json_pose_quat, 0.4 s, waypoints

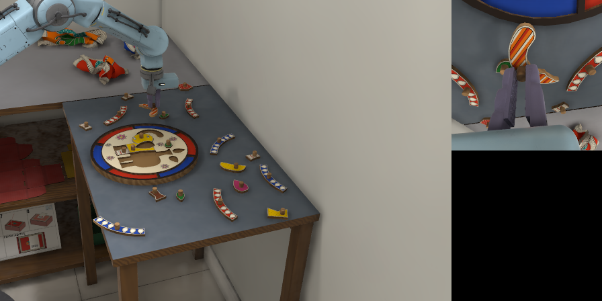R 681 150 72, -1 0 -100, -100 6 0, 11. Base. Camera 292 -1278 831, 35 77 -53, 92 -38 6
{"arm": {"position": [0.681, 0.150, 0.072], "rotation": [0.003, 0.685, -0.729, 0.000], "gripper": 0.011}, "base": [0.000, 0.000, 0.000]}

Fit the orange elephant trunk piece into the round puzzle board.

{"arm": {"position": [0.667, 0.109, 0.072], "rotation": [0.003, 0.831, -0.556, 0.001], "gripper": 0.000}}
